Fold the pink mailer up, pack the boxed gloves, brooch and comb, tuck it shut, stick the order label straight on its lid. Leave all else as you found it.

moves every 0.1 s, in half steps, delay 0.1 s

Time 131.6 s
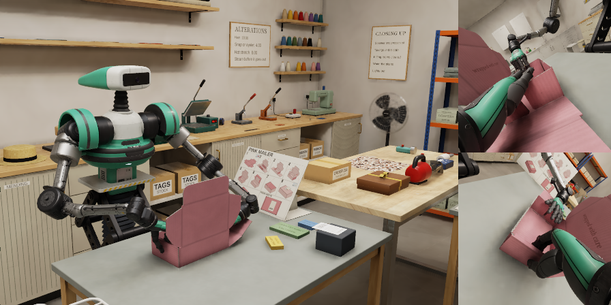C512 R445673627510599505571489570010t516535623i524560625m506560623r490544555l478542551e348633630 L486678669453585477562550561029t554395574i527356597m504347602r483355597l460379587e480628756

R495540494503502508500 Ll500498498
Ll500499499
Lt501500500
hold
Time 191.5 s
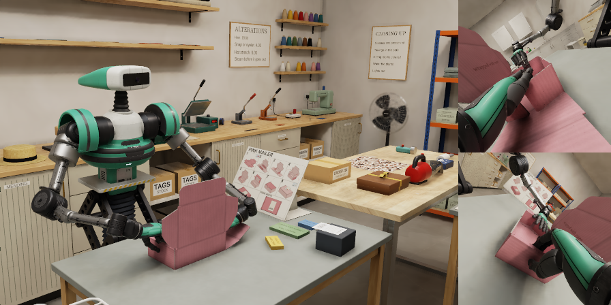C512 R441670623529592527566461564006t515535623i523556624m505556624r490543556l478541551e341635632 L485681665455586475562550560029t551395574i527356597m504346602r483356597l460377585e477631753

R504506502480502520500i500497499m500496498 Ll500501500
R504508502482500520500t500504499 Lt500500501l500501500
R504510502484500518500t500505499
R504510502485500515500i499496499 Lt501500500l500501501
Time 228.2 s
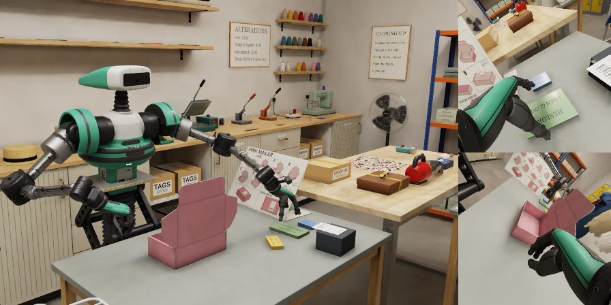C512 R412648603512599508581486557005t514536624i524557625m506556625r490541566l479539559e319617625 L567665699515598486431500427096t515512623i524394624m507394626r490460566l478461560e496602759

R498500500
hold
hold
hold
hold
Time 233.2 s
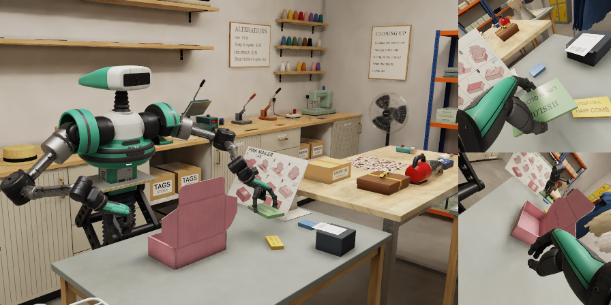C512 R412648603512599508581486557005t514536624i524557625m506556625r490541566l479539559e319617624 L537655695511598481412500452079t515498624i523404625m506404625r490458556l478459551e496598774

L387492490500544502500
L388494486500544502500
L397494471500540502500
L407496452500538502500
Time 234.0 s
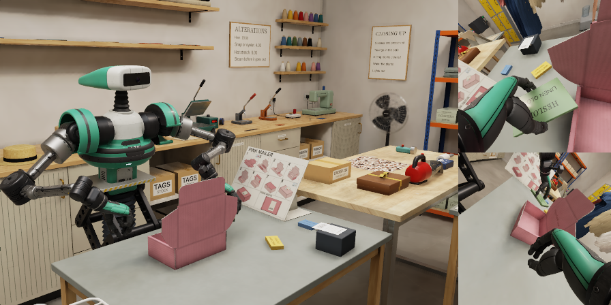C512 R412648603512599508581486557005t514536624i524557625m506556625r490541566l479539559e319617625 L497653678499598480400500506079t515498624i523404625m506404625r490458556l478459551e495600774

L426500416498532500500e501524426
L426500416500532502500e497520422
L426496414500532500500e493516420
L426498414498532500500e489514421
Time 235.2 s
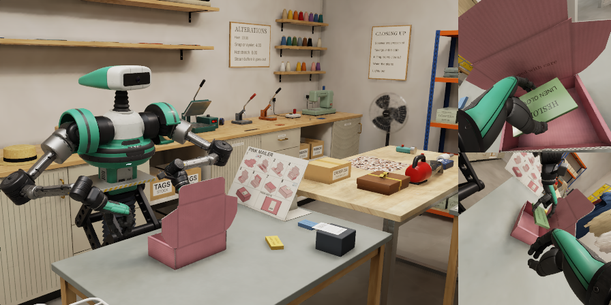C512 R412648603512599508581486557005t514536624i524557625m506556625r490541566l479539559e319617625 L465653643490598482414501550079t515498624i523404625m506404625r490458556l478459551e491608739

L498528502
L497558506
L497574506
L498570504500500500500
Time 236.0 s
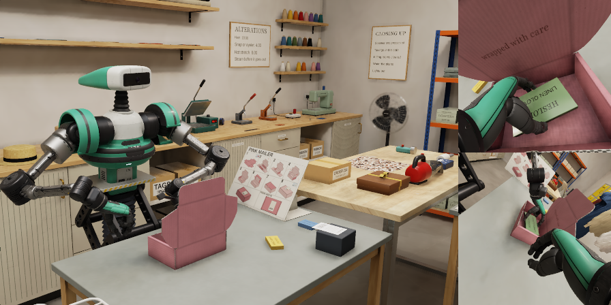C512 R412648603512599508581486557005t514536624i524557625m506556625r490541566l479539559e319617625 L465674643490598482414500550079t515498624i523404625m506404625r490458556l478459551e488615740

L498518502
hold
hold
hold
Lt501491501i500504501m500504500
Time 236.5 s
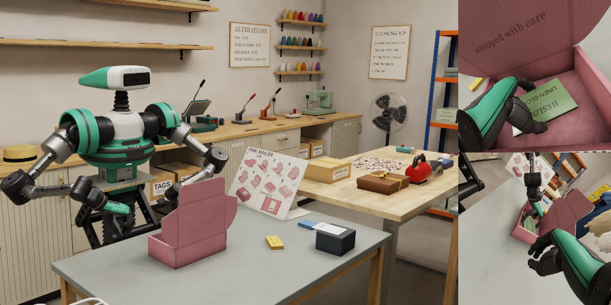C512 R412648603512599508581486557005t514536624i524557625m506556625r490541566l479539559e319617625 L464677643490598482413500550080t515498624i524404625m506404625r490458556l478459551e487616740

L500498500t500501500i500501500m500501500
L500496500i500499500m500499500
Lt500501500i500498500m500498500
L502496500t500501500i500497500m500497500
L500494500t500502500i500497500m500497500
L500480500t500509500i500495500m500493500r500500503l500500502
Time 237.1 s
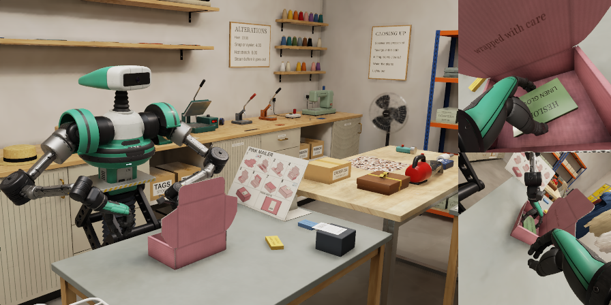C512 R412648603512599508581486557005t514536624i524557625m506556625r490541566l479539559e319617625 L464677643490598482413500550085t515501624i524401625m506401625r490458556l478459551e487616740

L500464500t500509499i500495499r500501504l500501503
L502438500i500498500m500498500r500503504l501502506
L502418500t500502500r500501505l500501504e518468496
L500408500r500500504l500500503e519462492
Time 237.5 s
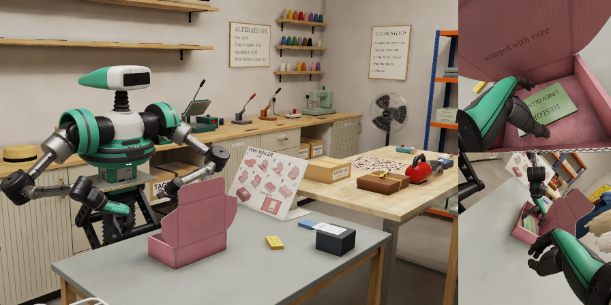C512 R412648603512599508581486557005t514536624i524557625m506556625r490541566l479539559e319617625 L465670643490598481413500550096t514510623i524395625m506395625r490459560l478460554e488614740

L500414498r500499503l500500502
L500446498t501499500r500500502
L500480500r500500502l500500501
Ll501500501
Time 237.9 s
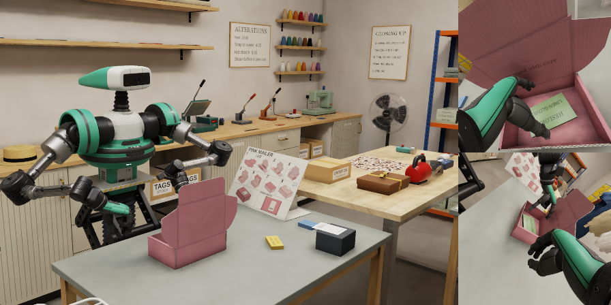C512 R412648603512599508581486557005t514536624i524557625m506556625r490541566l479539559e319617624 L465653643490598481414501550096t515510623i524396625m506396625r490459565l478460558e492608739

L500500500r500500501
L505500506
L529498532506502497500l500501501
L556498561509504493500
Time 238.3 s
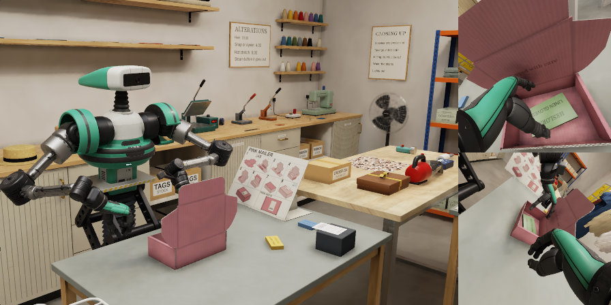C512 R412648603512599508581486557005t514536624i524557625m506556625r490541566l479539559e319617624 L465653644490598482414500550096t515510623i524396625m506396625r490459566l479460559e492608740

L569498578511506491500e526470586
L572500582511506491500e520464587
L572500582511506491500
L572500580513506493500
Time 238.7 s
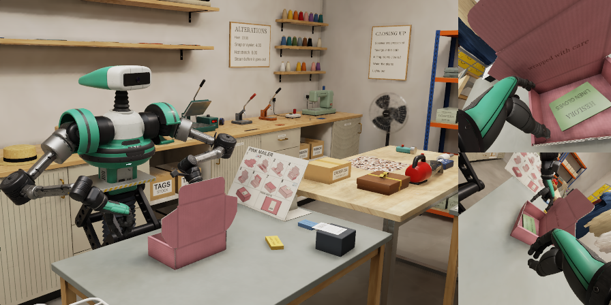C512 R412648603512599508581486557005t514536624i524557625m506556625r490541566l479539559e319617625 L480653661496599490416502554096t515510623i524396625m506396625r490459566l479461560e496602755

L570500580513506493500
L569498578511506491500
L572500580511506491500
L572500580511506491500
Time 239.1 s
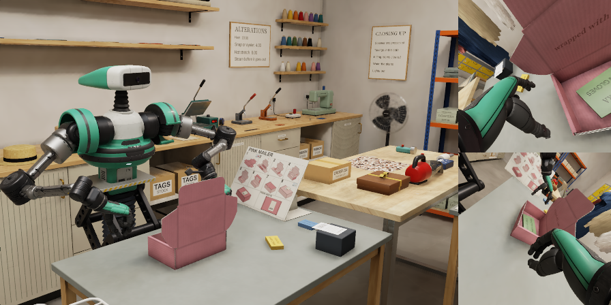C512 R412648603512599508581486557005t514536624i524557625m506556625r490541566l479539559e319617625 L495653677502600499418502558096t515510623i524396625m506396625r490459566l479461560e496596773

L575500575511506491500
L578500567511506491500
L587500552511504491500
R500500500 L596502539511504493500
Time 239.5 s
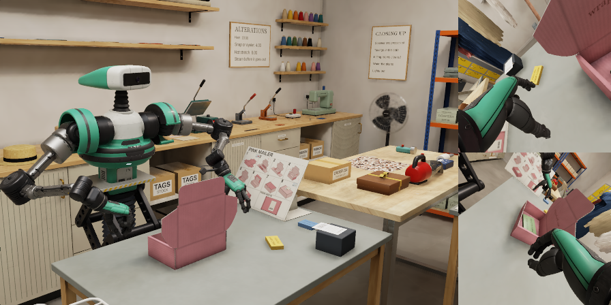C512 R412648603512599508581486557005t514536624i524557625m506556625r490541566l479539559e319617625 L511653693509599507421503562096t515510623i524396625m506396625r490459566l479461560e492590788

L601502531509504493500
L603502529509504493500e502488500
L605502527509504491500
L605502527509506491500
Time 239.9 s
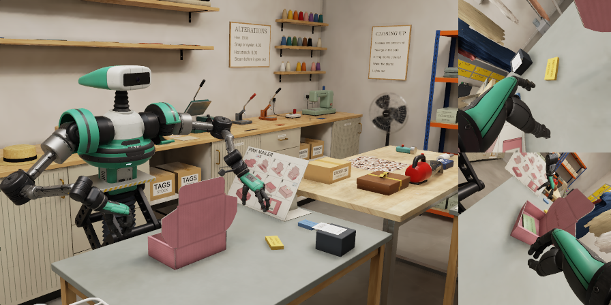C512 R412648603512599508581486557005t514536624i524557625m506556625r490541566l479539559e319617625 L533654700513598514423501564096t515510623i524396625m506396625r490459566l479461560e492587791

L603502527509506491500
L603502527509504491500
L605502527509504491500
L605502527507506491500
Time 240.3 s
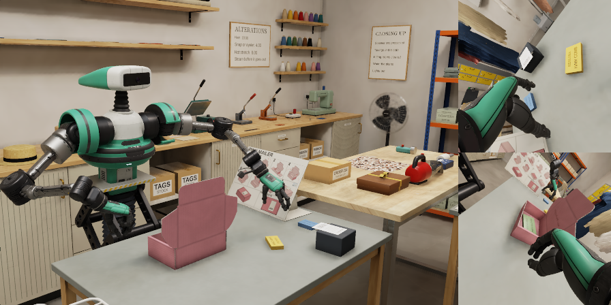C512 R412648603512599508581486557005t514536624i524557625m506556625r490541566l479539559e319617625 L555654705519596520426501567096t515510623i524396625m506396625r490459566l479461560e493587788

L605502527507506491500
L603502527509504491500
L599506525509504491500e516506452
L588516522507504491500
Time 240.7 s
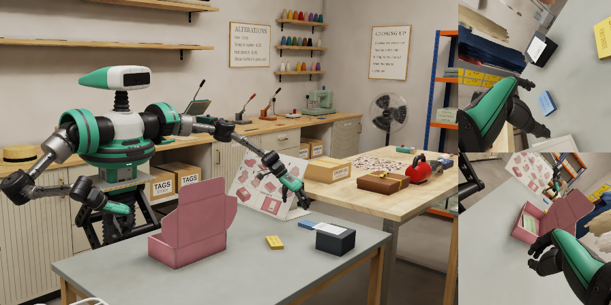C512 R412648603512599508581486557005t514536624i524557625m506556625r490541566l479539559e319617625 L577655711525594525428500570096t515510623i524396625m506396625r490459566l479461560e495589781

L566540516505504493500
L539560510504502496500
L516548505
L504520502
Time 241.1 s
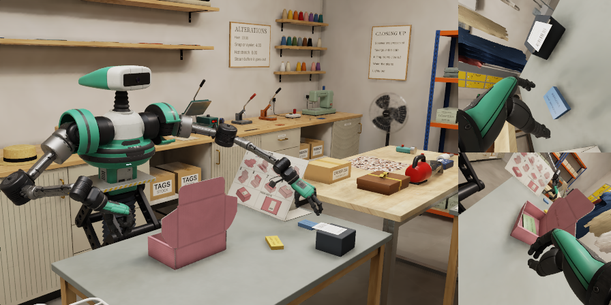C512 R412648603512599508581486557005t514536624i524557625m506556625r490541566l479539559e319617625 L590664714528592528430500571096t515510623i524396625m506396625r490459566l479461560e498593771

L498502500500500498500
hold
hold
L503524494
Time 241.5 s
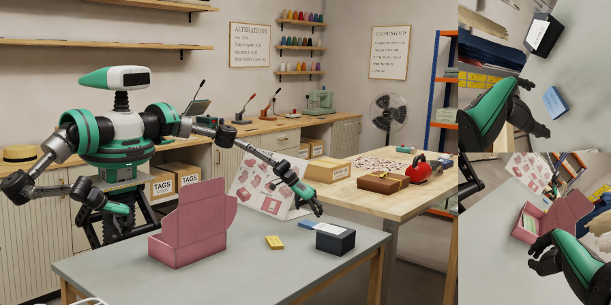C512 R412648603512599508581486557005t514536624i524557625m506556625r490541566l479539559e319617625 L590665714529591528430500571096t515510623i524396625m506396625r490459566l479461560e498594770

L505546489
L503552488
L501542494
L500536496
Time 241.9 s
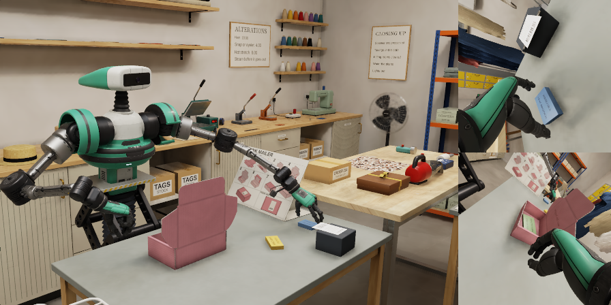C512 R412648603512599508581486557005t514536624i524557625m506556625r490541566l479539559e319617625 L590673713529592528429500571096t515510623i524396625m506396625r490459566l479461560e497598765

L500532500
L500518500
hold
L500500500
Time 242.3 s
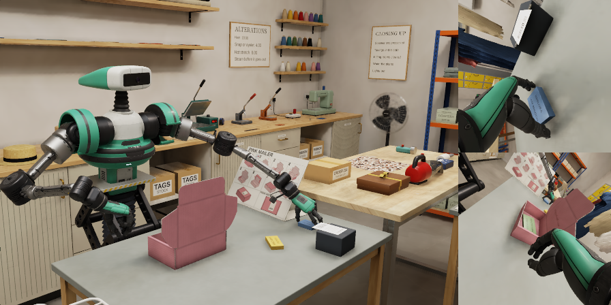C512 R412648603512599508581486557005t514536624i524557625m506556625r490541566l479539559e319617625 L590678712529592528430500571096t515510623i524396625m506396625r490459566l479461560e497601761

hold
Lt500493501i500503500m500503500
Lt500491501i500505500m500505500
L500498500t499492501i500506500m500505500
Lt499494500i500506500m500505500
Lt500495500i500506500m500505500
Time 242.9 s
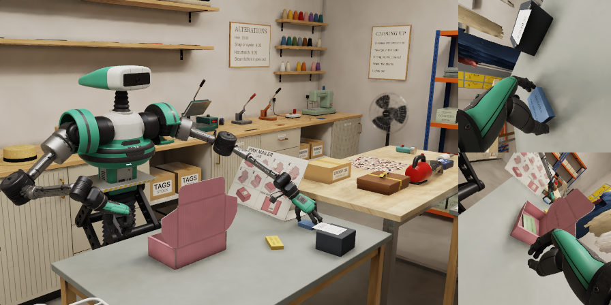C512 R412648603512599508581486557005t514536624i524557625m506556625r490541566l479539559e319617625 L590679712529592528430500571085t515502624i524402625m506400625r490459566l479461560e497601761

Lt500495500i500506500m500505500
Lt500494500i500506500m500505500
Lt500495500i500506500m500505500
Lt500501500i500501500m500505500
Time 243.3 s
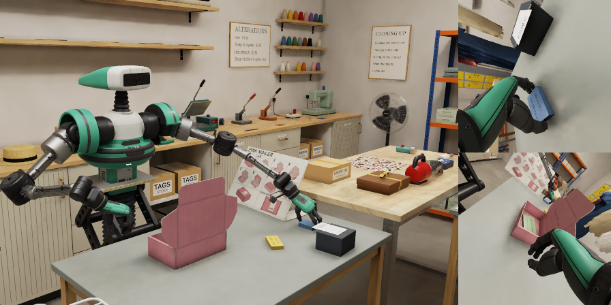C512 R412648603512599508581486557005t514536624i524557625m506556625r490541566l479539559e319617625 L590678712529592528429500571074t515496624i524409625m506407625r490459566l479461560e497601761

Lt500501500m500505500
Lt500493500i500504500m500501500r500500499l500500499
Lt501484500i500507501m500503500r500500497l500500498
Lt501480500i499509501m500506500l501500497
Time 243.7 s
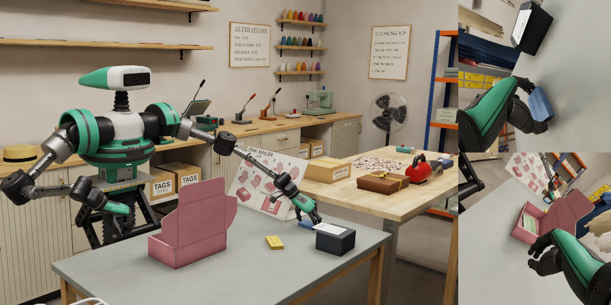C512 R412648603512599508581486557005t514536624i524557625m506556625r490541566l479539559e319617625 L590678712529592528429500571072t515497624i524410625m506410625r490459566l479461560e497601761

L500498500r500500497l501499497
Li499511500m500508499r500500497
L500498500r500500497l501499498
L500496500r500500497l500500498
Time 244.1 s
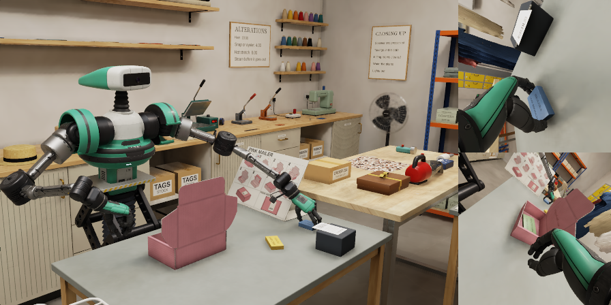C512 R412648603512599508581486557005t514536624i524557625m506556625r490541566l479539559e319617625 L590678712529592528429500571069t515494625i524410626m506409625r490459562l479461556e497601761

hold
Lr500500497l500500498
L498498500
hold
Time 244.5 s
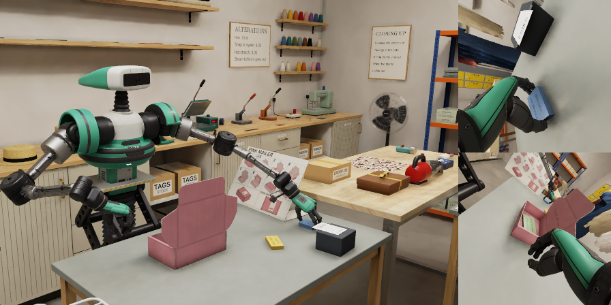C512 R412648603512599508581486557005t514536624i524557625m506556625r490541566l479539559e319617625 L591678712529592528429500571069t515495625i524410625m506410625r491460559l479460554e497601762

Lt500483499r499499499l500499499
hold
L498492500
L487458493r500499499l500499499
L475420488500498500500
